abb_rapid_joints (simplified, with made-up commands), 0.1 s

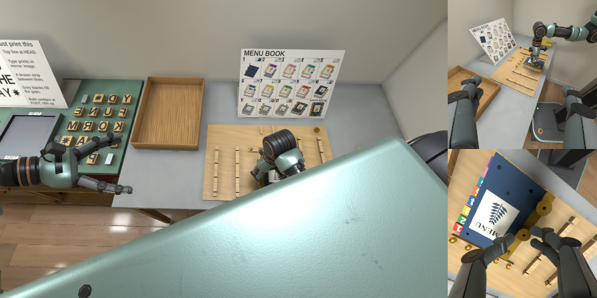R joints -22 7 118 7 -94 -99, 297 -262 83, 1 1 -100, -22 97 0, 25, tips 0 -21 145, 12 20 146, -12 21 146. L joints -2 37 122 96 -85 30, 381 144 355, 0 -87 -50, -100 0 0, 126, tips 0 75 145, 12 -74 147, -12 -74 147. Torso joints 875. Base. Camera 110 -23 816, 41 -16 -90, -37 -93 0
T_ROB_R: MoveAbsJ [-22.3,7.4,117.6,7.2,-94.4,-99.5], v10, fine, tool0;
T_ROB_R: g_MoveTo 24.8;
T_ROB_R: Set_thumb [0.0,-21.4,144.9];
T_ROB_R: Set_index [11.5,20.3,146.2];
T_ROB_R: Set_middle [-11.5,20.6,146.2];
T_ROB_L: MoveAbsJ [-1.7,37.3,121.8,95.9,-85.3,30.0], v10, fine, tool0;
T_ROB_L: g_MoveTo 126.1;
T_ROB_L: Set_thumb [0.0,75.1,145.5];
T_ROB_L: Set_index [11.5,-74.1,146.5];
T_ROB_L: Set_middle [-11.5,-74.1,146.5];
Set_torso [875.5];
Set_base [0.0,0.0,0.0];

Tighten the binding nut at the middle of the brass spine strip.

T_ROB_R: MoveAbsJ [-21.8,6.6,116.9,6.2,-94.8,-128.9], v40, fine, tool0;
T_ROB_R: g_MoveTo 24.6;
T_ROB_R: Set_thumb [0.0,-21.5,144.9];
T_ROB_R: Set_index [11.5,20.4,146.1];
T_ROB_R: Set_middle [-11.5,20.8,146.2];
T_ROB_L: Set_thumb [0.0,75.2,145.4];
Set_base [0.0,0.1,0.0];
